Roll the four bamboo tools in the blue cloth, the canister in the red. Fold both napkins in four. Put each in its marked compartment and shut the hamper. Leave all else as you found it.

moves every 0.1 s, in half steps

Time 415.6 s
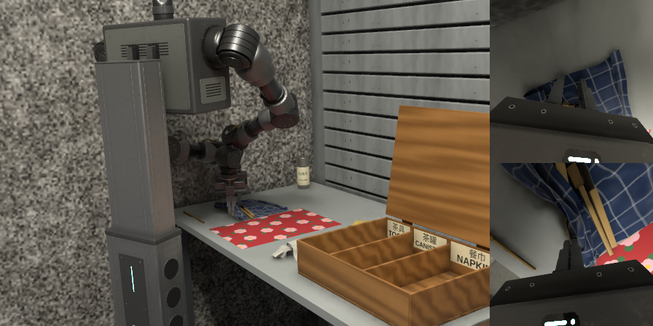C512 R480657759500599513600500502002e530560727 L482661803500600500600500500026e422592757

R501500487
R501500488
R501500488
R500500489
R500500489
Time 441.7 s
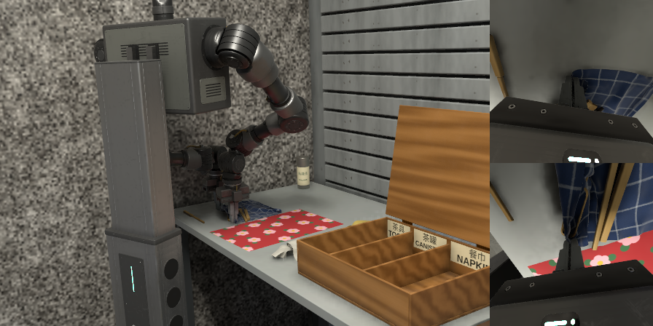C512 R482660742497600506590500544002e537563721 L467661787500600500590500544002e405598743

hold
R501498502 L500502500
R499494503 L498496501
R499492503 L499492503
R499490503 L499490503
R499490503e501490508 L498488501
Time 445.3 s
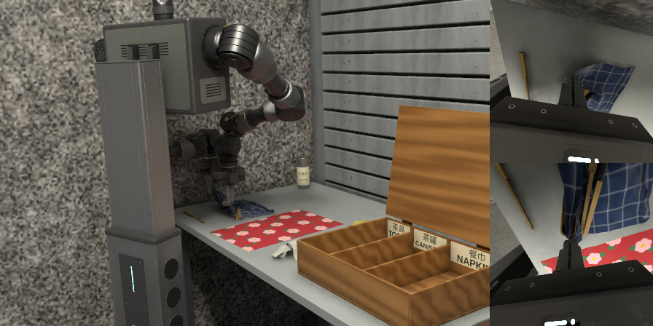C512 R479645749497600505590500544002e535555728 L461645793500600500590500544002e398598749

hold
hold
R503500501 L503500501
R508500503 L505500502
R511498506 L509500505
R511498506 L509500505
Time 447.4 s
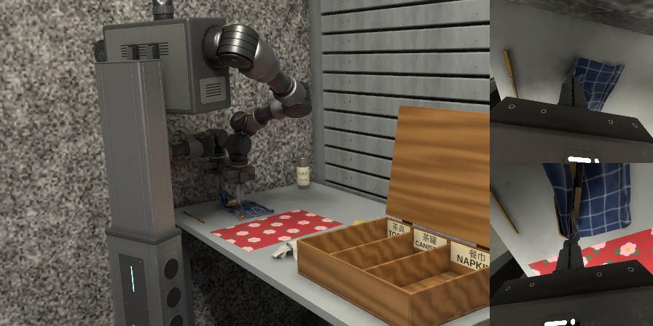C512 R489646754497600505590500544002e541552727 L468646797500600500590500545002e406597752

hold
hold
hold
R500500500500504500500 L500500500502508499500
R500500500500510500500 L500500500502516499500
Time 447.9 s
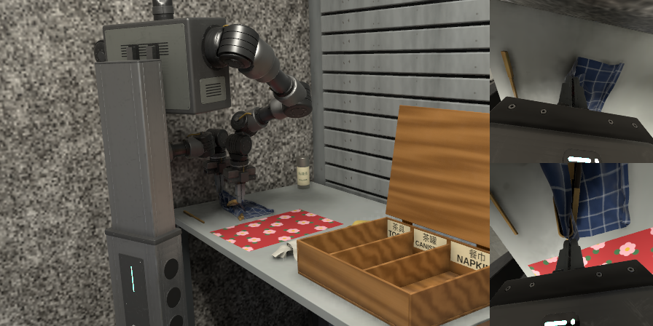C512 R489646754497600506590500543002e541552727 L469646797500600500590500543002e406597752

R500500500500516500500 L500500500503524501500
R499500498500518500500 L500500500503530501500
R499500498500520500500 L500500500502532499500
R500500500500520500500 L498500501500534500500
R500500500500520500500 L500500500502534499500
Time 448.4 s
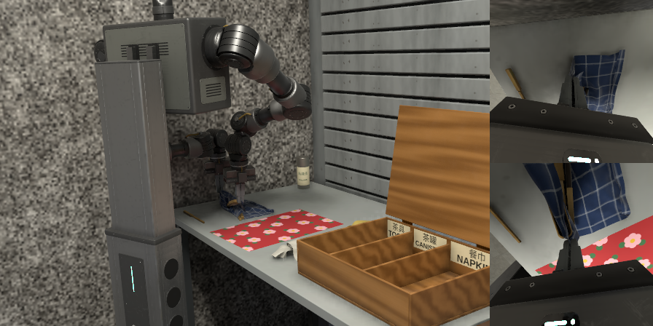C512 R489646754498600506596500528002e541553726 L468646797500600502598499518002e405597751

R500500500500522500500 L500498500503534501500
R500500500500522500500 L500500500503532501500
R500500500500520500500 L500500500502532499500
R500500500500520500500 L500500500502532499500
R499500498500520500500 L500498500502534499500
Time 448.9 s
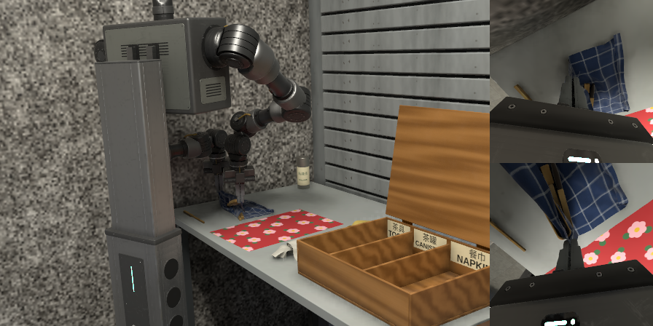C512 R489646754499600506600500508002e540555725 L469646797501600504599499485002e405597750

R500498500500520500500e497498503 L500498500503534501500
R500498500500520500500 L499500498503534501500
R500498500500520500500 L499500498502530499500
R499500498499516498500 L498500501500524500500
R500500500499512498500 L500500500500520500500
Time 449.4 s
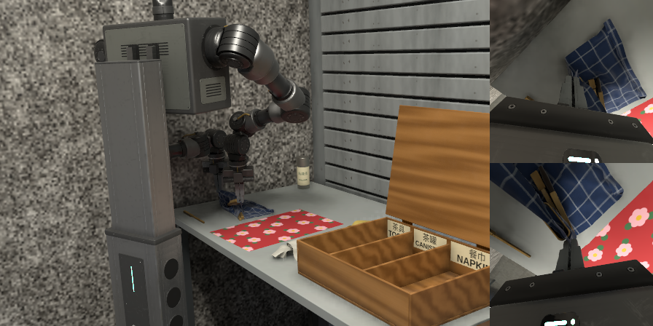C512 R489646754501600506600500491002e540556725 L468646797502600504591500459002e404598749

R500500500500510500500 L500500500500514500500
hold
R500500500 L500500500502502499500
hold
hold
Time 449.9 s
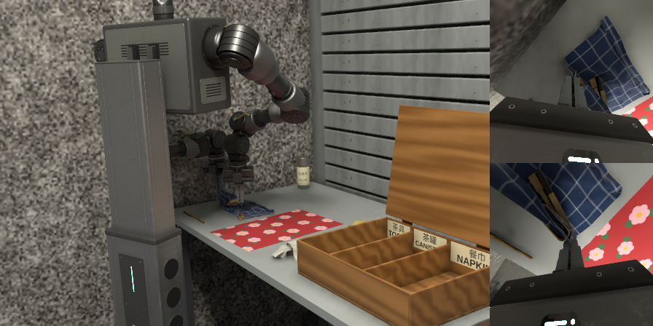C512 R489646754501600506599500488002e539556725 L468646797503600505589500455002e404598749

hold
hold
hold
R506502504 L503500501
R514504507 L505502502
R522508510500498500500 L508504503
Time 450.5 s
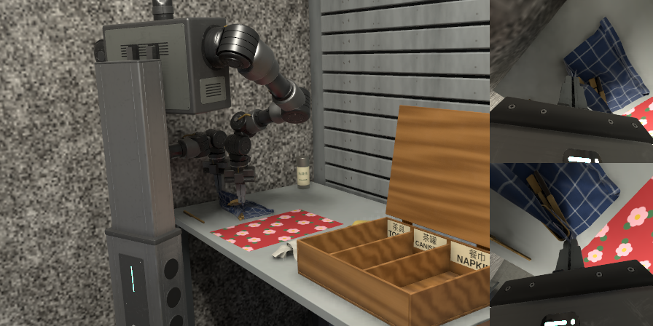C512 R491647755501600506599500488002e540556725 L469647797503600505589499455002e404598749

R525512511 L509504505
R523514512500494500500 L509506505
R517514510500490500500 L509506505
R512512508502488499500 L506508504
R509512505502490499500 L506508504
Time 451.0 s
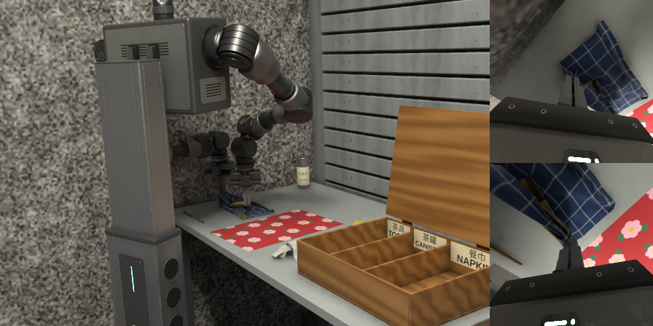C512 R495650758501600506600500496002e542556723 L471649798503600505589500455002e406597750

R508512503500490500500 L508508503
R507512501500488500500 L508508503
R507510501500488500500 L508508503
R505510502500488500500 L506510504
R506510504501488502500 L506510504
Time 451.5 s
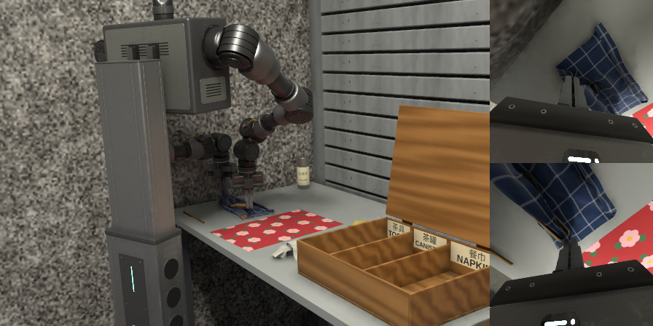C512 R497653758500600506600500506002e542556723 L473651799503600505589500455002e408597751

R506510504501488502500 L506510504
R507512501500490500500 L505510502
R507512501500490500500 L505510502
R505512502500488500500 L506508504
R506510504500488500500 L506508504
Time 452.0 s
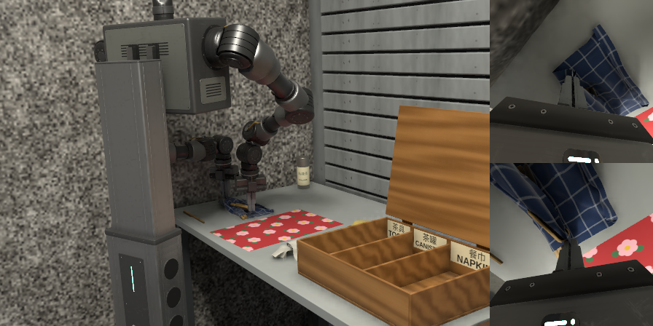C512 R499656759499600506599500515002e542556723 L474653800503600505589500455002e409596752

R505508502500490500500 L505508502
R505508502500490500500 L503510503
R504508500
R503506501500496500500 L503504501
hold
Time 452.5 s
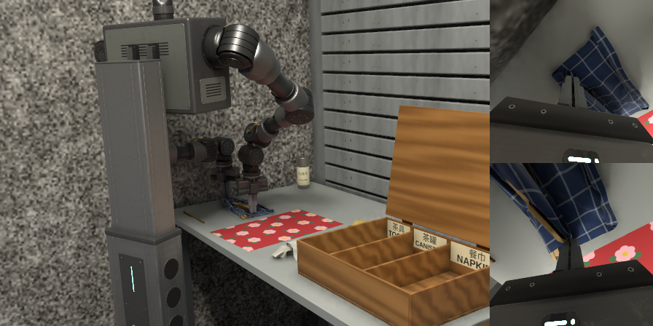C512 R500658760498600506597500522002e542557723 L476655801503600505589499455002e411596753

hold
hold
hold
R502498499500500500522
R504496500
R506496499
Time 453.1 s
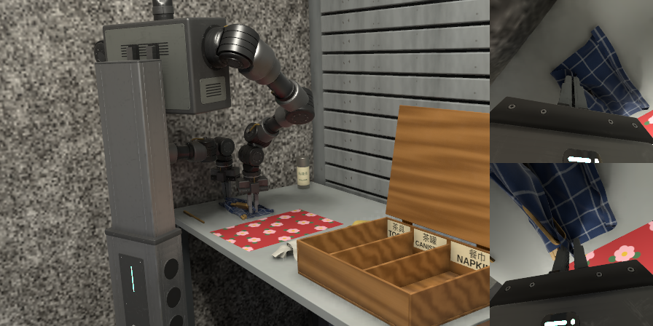C512 R500658760498600506597500522017e543556722 L476655801503600505589500455002e411596753

R508494499
R508492499
R509492500
R504494500
Re501492506
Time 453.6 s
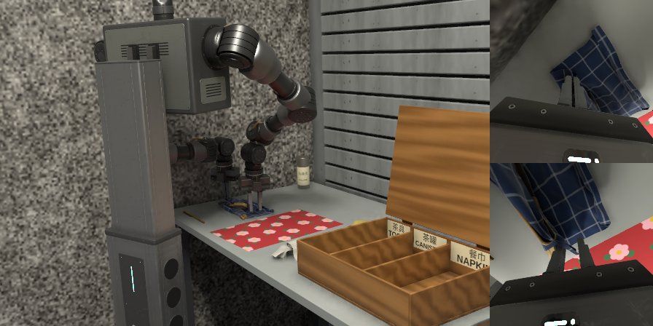C512 R502656759498600506597500522024e544555722 L476655801503600505589500455002e411596753

hold
hold
hold
R500488500500500500520
R501476502500498500500
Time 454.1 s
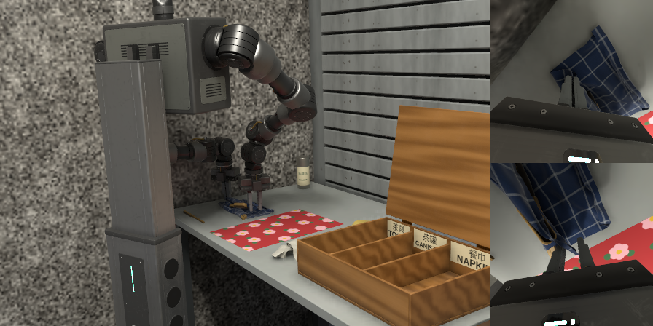C512 R502656759498600506597500522024e545554723 L476655801503600505589500455002e411596753

R498462505499496498500
R492458508497492499500
R483466512496488500500
R476480515495486498500
R472488515495484498500
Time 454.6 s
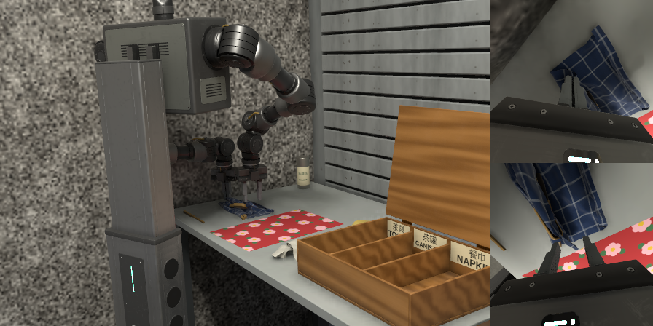C512 R500647761499600504596500529044e543549727 L476655801503600505589500455002e411596753

R472490515495482498500
R477492512495484498500
R479492512496486500500
R484494509497490499500
R490496507497492499500
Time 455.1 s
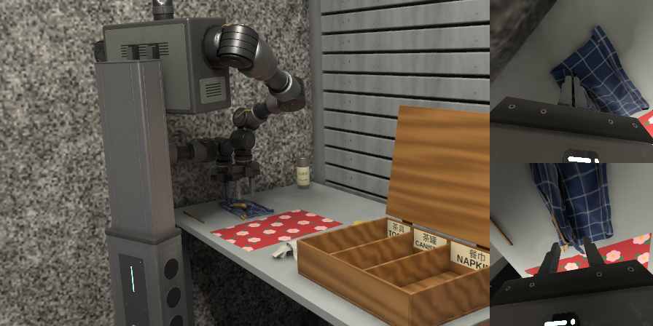C512 R494645765499600500591501542044e536547733 L476655801503600505589500455002e411596753

R495498502
hold
hold
hold
hold
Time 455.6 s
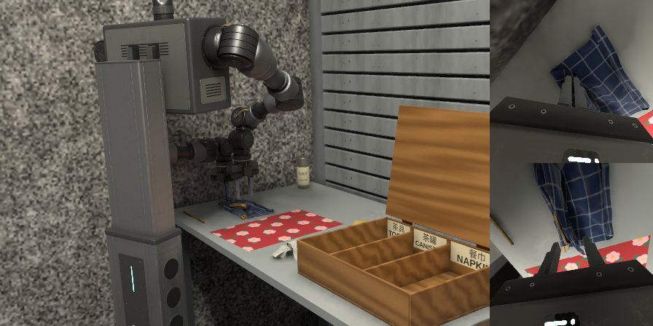C512 R493644765500600499590501544044e535547734 L476655801503600505589500455002e411596753

hold
hold
hold
hold
hold
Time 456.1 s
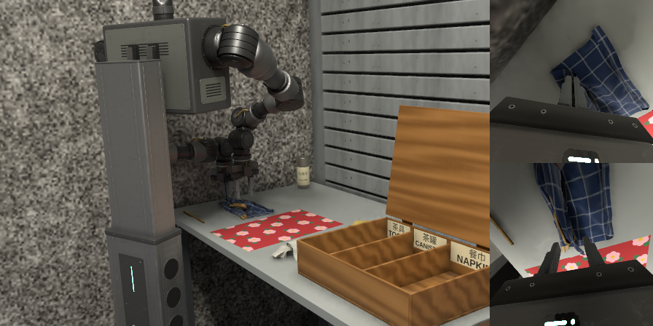C512 R493644765500600499590501544044e535547734 L476655801503600505589500455002e411596753

hold
hold
hold
hold
hold
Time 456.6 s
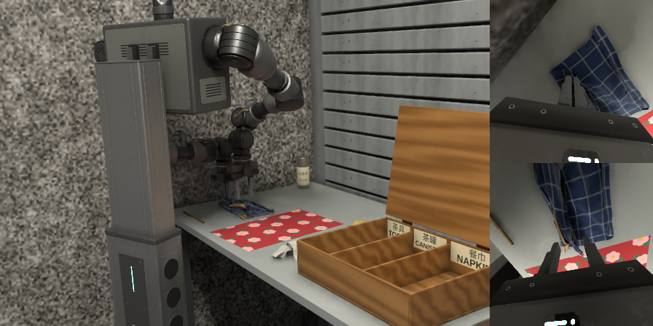C512 R493644765500600499590501544044e535547734 L476655801503600505589500455002e411596753

hold
hold
hold
hold
hold
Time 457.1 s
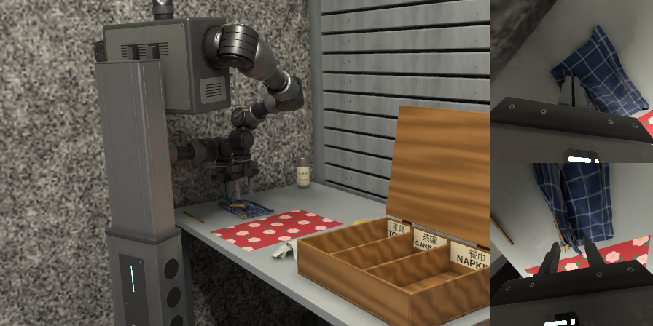C512 R493644765500600499590501544044e535547734 L476655801503600505589500455002e411596753

hold
hold
hold
hold
hold
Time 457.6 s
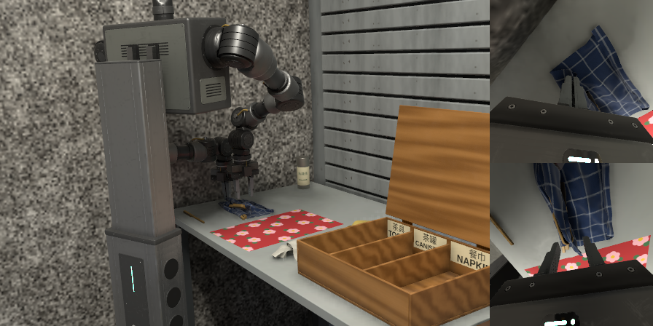C512 R493644765500600499590501544044e535547734 L476655801503600505589500455002e411596753

hold
hold
hold
hold
hold
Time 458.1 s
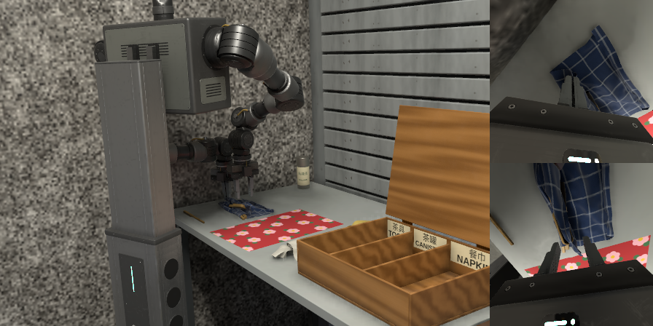C512 R493644765500600499590501544044e535547734 L476655801503600505589500455002e411596753

hold
hold
hold
hold
hold
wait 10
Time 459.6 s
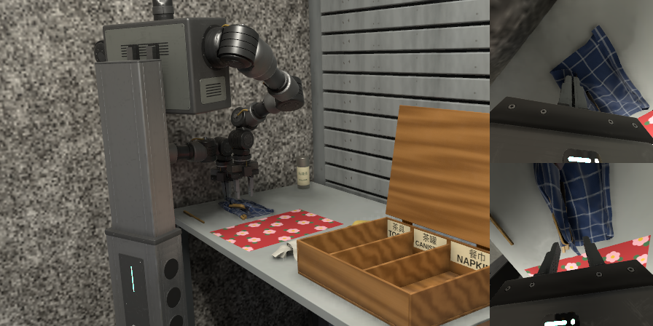C512 R493644765500600499590501544044e535547734 L476655801503600505589500455002e411596753

hold
hold
hold
hold
hold
hold
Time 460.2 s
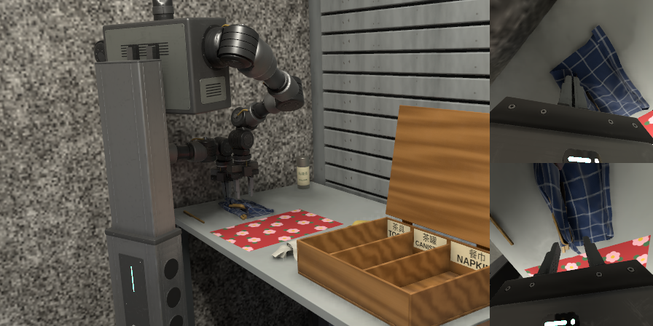C512 R493644765500600499590501544044e535547734 L476655801503600505589500455002e411596753

hold
hold
hold
hold
hold
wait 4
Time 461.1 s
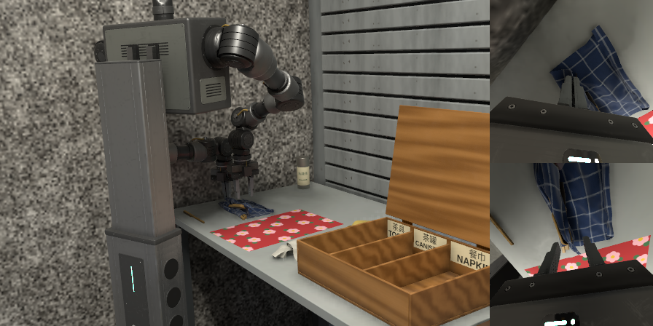C512 R493644765500600499590501544044e535547734 L476655801503600505589500455002e411596753

hold
hold
hold
hold
hold
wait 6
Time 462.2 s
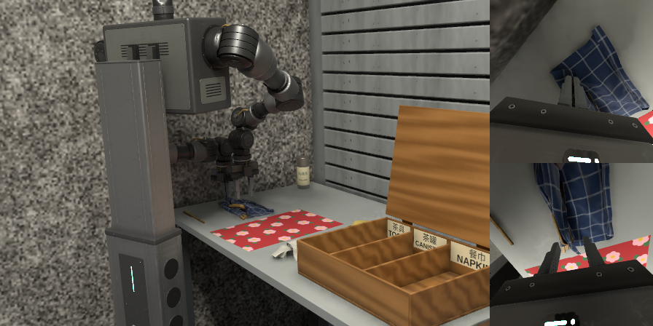C512 R493644765500600499590501544044e535547734 L476655801503600505589500455002e411596753

hold
hold
hold
hold
hold
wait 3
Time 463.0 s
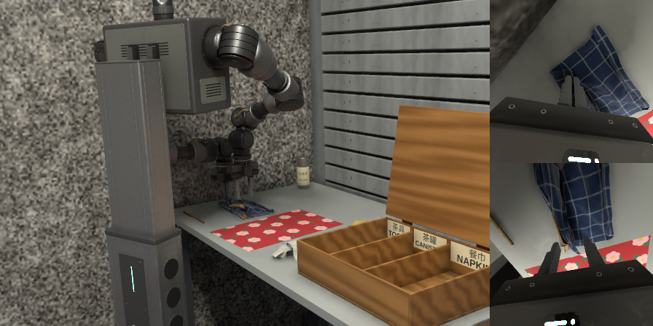C512 R493644765500600499590501544044e535547734 L476655801503600505589500455002e411596753

hold
hold
hold
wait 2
R494508501500498500478
R487518501
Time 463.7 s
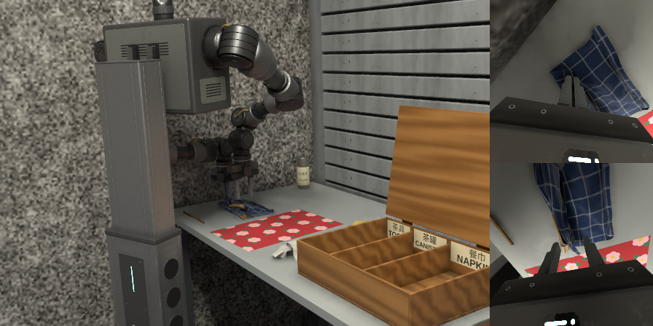C512 R493645765500600499590501544044e534547734 L476655801503600505589500455002e411596753

R485522500500498500500
R486520502502498499500
R486520502502496499500
R487518501500496500500
R492512501
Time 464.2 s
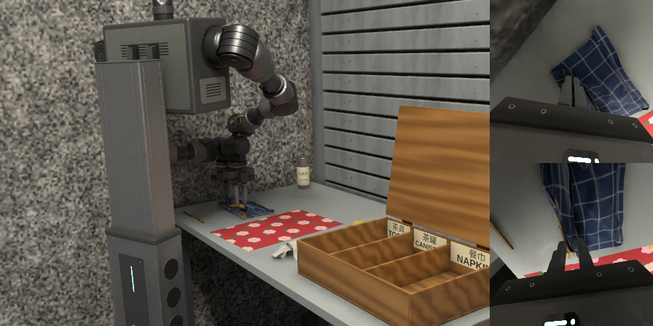C512 R488651766500600499588500547022e530551734 L476655801503600505589500455002e411596753

hold
hold
hold
hold
hold
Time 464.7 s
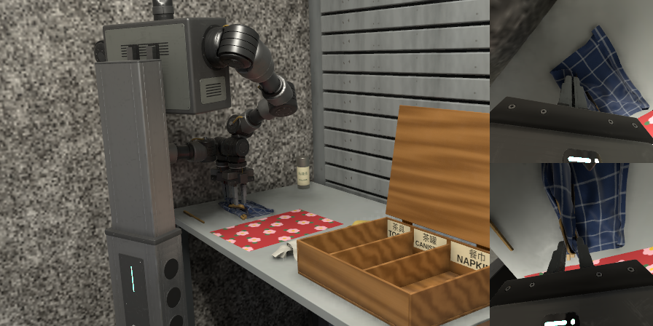C512 R488651766500600499588500547022e529551734 L476655801503600505589500455002e411596753

hold
hold
hold
hold
hold
hold
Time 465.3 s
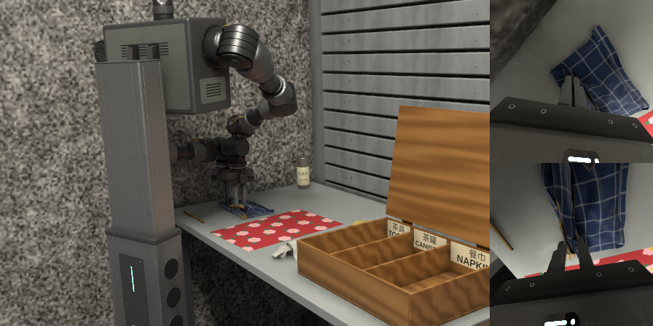C512 R488651766500600499588500547022e529551734 L476655801503600505589500455002e411596753

hold
hold
hold
hold
hold
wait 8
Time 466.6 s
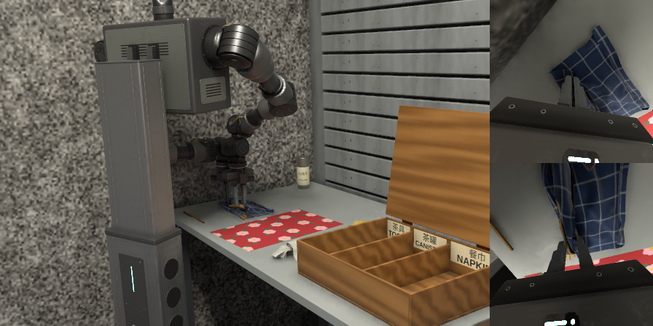C512 R488651766500600499588500547022e529551734 L476655801503600505589500455002e411596753

hold
hold
hold
hold
hold
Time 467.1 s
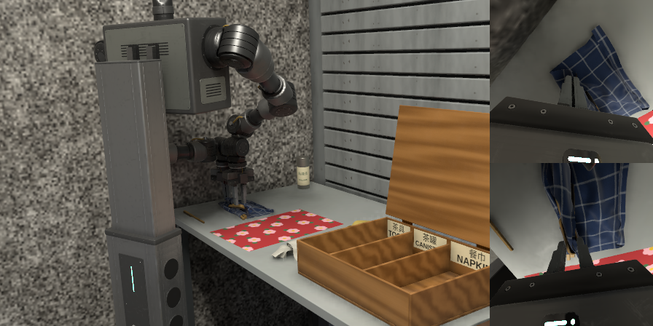C512 R488651766500600499588500547022e529551734 L476655801503600505589500455002e411596753

hold
hold
hold
hold
hold
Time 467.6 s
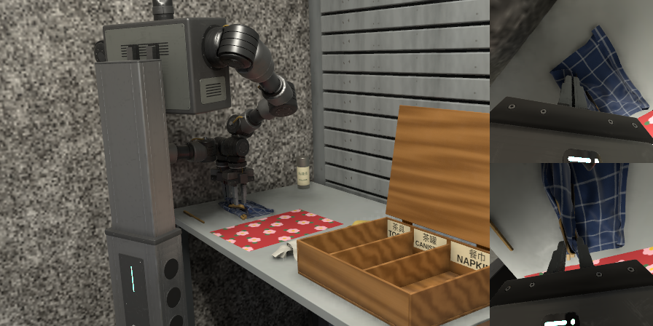C512 R488651766500600499588500547022e529551734 L476655801503600505589500455002e411596753

hold
hold
hold
hold
hold
hold
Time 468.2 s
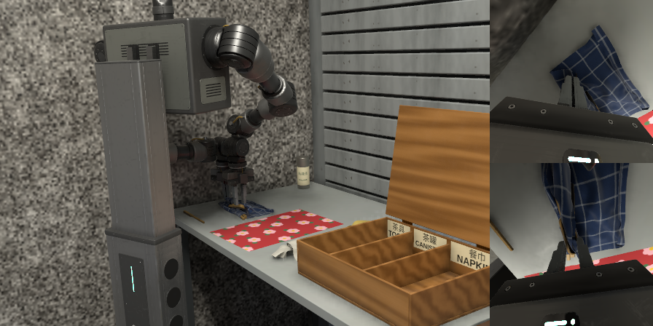C512 R488651766500600499588500547022e529551734 L476655801503600505589500455002e411596753

hold
hold
hold
hold
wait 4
R499500498500500500518
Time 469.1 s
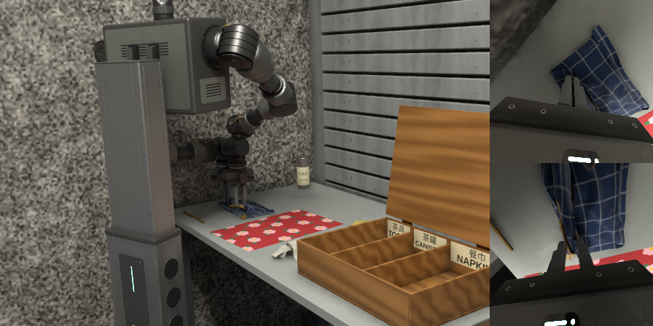C512 R488651766500600499588500547022e529551734 L476655801503600505589500455002e411596753

hold
hold
hold
hold
R500500500499500503500
